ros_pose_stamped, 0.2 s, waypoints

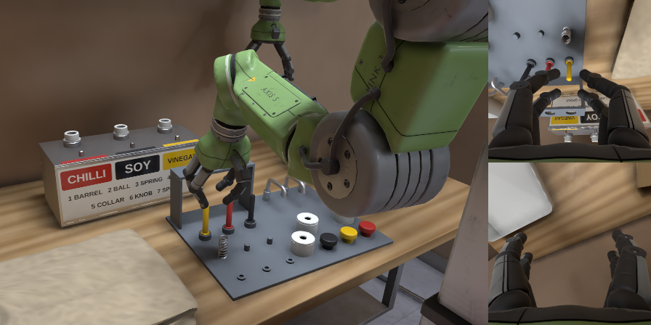R 717 -233 257, 0 0 -100, 39 92 0, 126, tips 18 -74 147, 18 74 147, -18 74 147, -18 -74 147. L 367 147 127, 34 -5 -94, 16 99 0, 28, tips 18 22 146, 18 -22 147, -18 -22 147, -18 22 146. Base. Camera -247 537 501, 74 -55 -39, -57 -82 6
right_pose: {position: {x: 0.7165, y: -0.2329, z: 0.2575}, orientation: {x: -0.197, y: -0.980, z: -0.001, w: 0.001}}
right_gripper: {position: 0.1261}
right_thumb: {thumb_x: 0.0184, thumb_y: -0.0738, thumb_z: 0.1467}
right_index: {index_x: 0.0184, index_y: 0.0737, index_z: 0.1467}
right_middle: {middle_x: -0.0184, middle_y: 0.0737, middle_z: 0.1467}
right_ring: {ring_x: -0.0184, ring_y: -0.0737, ring_z: 0.1467}
left_pose: {position: {x: 0.3666, y: 0.1469, z: 0.1271}, orientation: {x: 0.081, y: 0.981, z: -0.013, w: 0.176}}
left_gripper: {position: 0.0284}
left_thumb: {thumb_x: 0.0185, thumb_y: 0.0221, thumb_z: 0.1463}
left_index: {index_x: 0.0184, index_y: -0.0223, index_z: 0.1467}
left_middle: {middle_x: -0.0184, middle_y: -0.0217, middle_z: 0.1466}
left_ring: {ring_x: -0.0184, ring_y: 0.0216, ring_z: 0.1464}
base: {forward: 0.0000, left: 0.0000, turn_left: 0.000}

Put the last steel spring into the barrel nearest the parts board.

right_pose: {position: {x: 0.7168, y: -0.2328, z: 0.2574}, orientation: {x: -0.197, y: -0.980, z: -0.001, w: 0.001}}
left_pose: {position: {x: 0.3422, y: 0.1421, z: 0.1001}, orientation: {x: 0.102, y: 0.979, z: -0.018, w: 0.173}}
left_gripper: {position: 0.0282}
left_thumb: {thumb_x: 0.0185, thumb_y: 0.0225, thumb_z: 0.1461}
left_index: {index_x: 0.0184, index_y: -0.0220, index_z: 0.1465}
left_middle: {middle_x: -0.0184, middle_y: -0.0214, middle_z: 0.1464}
left_ring: {ring_x: -0.0184, ring_y: 0.0218, ring_z: 0.1464}
base: {forward: 0.0001, left: 0.0000, turn_left: 0.000}
